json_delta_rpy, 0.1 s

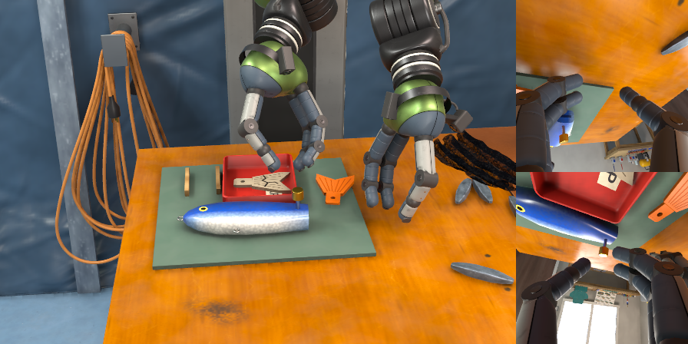R 557 53 90, 59 21 -78, -52 84 -17, 26, tips 0 -22 146, 12 21 146, -12 21 147. L 591 186 48, 33 -19 -93, 87 45 21, 44, tips 0 30 145, 12 -31 146, -12 -31 146. Camera 1411 119 516, -88 -11 -46, -11 99 -3

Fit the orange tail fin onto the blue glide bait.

{"right": {"position": {"x": 1.3, "y": -1.6, "z": 1.2}, "rotation": {"roll": 6.3, "pitch": 2.3, "yaw": -6.3}}, "left": {"thumb": {"thumb_x": 0.0, "thumb_y": 6.0, "thumb_z": 1.6}, "index": {"index_x": 0.0, "index_y": -4.4, "index_z": 1.2}, "middle": {"middle_x": 0.0, "middle_y": -4.2, "middle_z": 1.3}}}
